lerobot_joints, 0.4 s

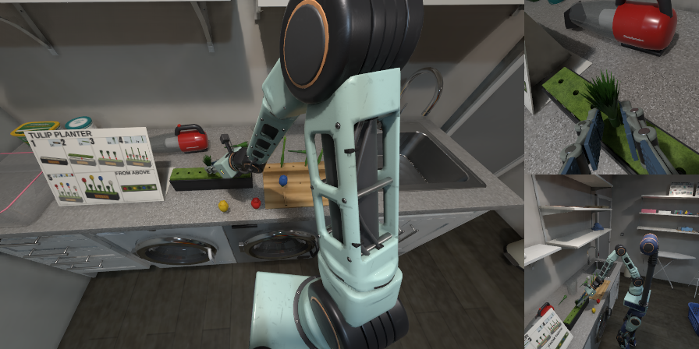R joints -25 27 6 128 134 30 20, 459 380 126, 39 68 -62, 87 -50 0, 24. Torso joints 430. Base. Camera -3 142 652, 64 6 -77, 9 -100 0
{"j1.pos": -25.5, "j2.pos": 26.7, "j3.pos": 5.8, "j4.pos": 128.3, "j5.pos": 134.4, "j6.pos": 30.2, "j7.pos": 20.3, "grip.pos": 17, "t1.pos": 429.6, "forward.pos": 0.0, "left.pos": 0.0, "turn_left.pos": 0.0}

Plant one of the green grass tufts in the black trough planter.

{"j1.pos": -25.6, "j2.pos": 26.7, "j3.pos": 5.7, "j4.pos": 128.3, "j5.pos": 134.7, "j6.pos": 30.3, "j7.pos": 20.0, "grip.pos": 26, "t1.pos": 429.6, "forward.pos": 0.0, "left.pos": 0.0, "turn_left.pos": 0.0}
